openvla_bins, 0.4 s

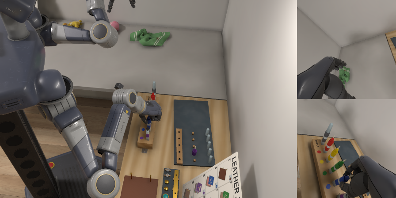R 4 88 1205, 0 69 72, 84 -39 37, 5, tips 17 32 124, 17 59 126, 6 45 70, -10 42 61, -21 41 56. L -125 -423 1325, 0 69 72, -91 29 -28, 96, tips 15 12 123, 21 -106 124, 4 -106 125, -13 -107 122, -28 -104 102. Base. Camera 1041, 0 -69 -72

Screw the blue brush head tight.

128 128 128 128 128 128 32 126 114 131 126 143 131 128 128 128 128 128 128 128 128 128 128 128 128 128 128 128 255 128 128 128 128 128 128 128 128 128 128 128 128 128 128 128 128 128 128
